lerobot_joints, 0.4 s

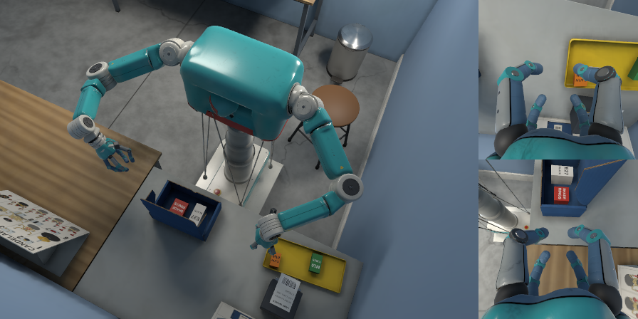R joints 42 60 -26 96 105 -83 75, 472 -260 202, 2 64 -76, 77 -50 -40, 44, tips 0 -29 123, 28 0 123, 0 29 123, -29 0 123. L joints 55 62 -52 96 80 -90 8, 475 336 109, -1 -1 -100, -83 56 0, 64, tips 0 39 123, 39 0 123, 0 -39 123, -39 0 123. Torso joints 443. Base. Camera 806 362 1435, -40 -18 -90, -45 89 2
{"right_j1.pos": 42.5, "right_j2.pos": 60.1, "right_j3.pos": -25.9, "right_j4.pos": 96.4, "right_j5.pos": 104.5, "right_j6.pos": -82.8, "right_j7.pos": 74.9, "right_grip.pos": 35, "right_thumb_x.pos": 0.0, "right_thumb_y.pos": -28.6, "right_thumb_z.pos": 123.1, "right_index_x.pos": 28.3, "right_index_y.pos": 0.0, "right_index_z.pos": 123.3, "right_middle_x.pos": 0.0, "right_middle_y.pos": 28.8, "right_middle_z.pos": 123.3, "right_ring_x.pos": -28.6, "right_ring_y.pos": 0.0, "right_ring_z.pos": 122.9, "left_j1.pos": 54.8, "left_j2.pos": 62.1, "left_j3.pos": -52.3, "left_j4.pos": 96.5, "left_j5.pos": 79.6, "left_j6.pos": -90.4, "left_j7.pos": 8.2, "left_grip.pos": 51, "left_thumb_x.pos": 0.0, "left_thumb_y.pos": 38.6, "left_thumb_z.pos": 122.7, "left_index_x.pos": 38.7, "left_index_y.pos": 0.0, "left_index_z.pos": 122.7, "left_middle_x.pos": 0.0, "left_middle_y.pos": -38.7, "left_middle_z.pos": 122.7, "left_ring_x.pos": -39.1, "left_ring_y.pos": 0.0, "left_ring_z.pos": 123.3, "t1.pos": 442.9, "forward.pos": 0.0, "left.pos": 0.0, "turn_left.pos": 0.0}

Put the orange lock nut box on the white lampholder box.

{"right_j1.pos": 42.3, "right_j2.pos": 60.1, "right_j3.pos": -25.8, "right_j4.pos": 96.3, "right_j5.pos": 104.6, "right_j6.pos": -82.8, "right_j7.pos": 74.8, "right_grip.pos": 35, "right_thumb_x.pos": 0.0, "right_thumb_y.pos": -28.8, "right_thumb_z.pos": 123.2, "right_index_x.pos": 28.7, "right_index_y.pos": 0.0, "right_index_z.pos": 123.4, "right_middle_x.pos": 0.0, "right_middle_y.pos": 28.7, "right_middle_z.pos": 123.4, "right_ring_x.pos": -28.9, "right_ring_y.pos": 0.0, "right_ring_z.pos": 123.0, "left_j1.pos": 52.9, "left_j2.pos": 64.1, "left_j3.pos": -53.5, "left_j4.pos": 85.2, "left_j5.pos": 79.7, "left_j6.pos": -85.4, "left_j7.pos": -3.5, "left_grip.pos": 51, "left_thumb_x.pos": 0.0, "left_thumb_y.pos": 38.8, "left_thumb_z.pos": 122.7, "left_index_x.pos": 39.1, "left_index_y.pos": 0.0, "left_index_z.pos": 122.8, "left_middle_x.pos": 0.0, "left_middle_y.pos": -39.1, "left_middle_z.pos": 122.7, "left_ring_x.pos": -38.9, "left_ring_y.pos": 0.0, "left_ring_z.pos": 122.6, "t1.pos": 443.4, "forward.pos": 0.2, "left.pos": 0.0, "turn_left.pos": 0.0}
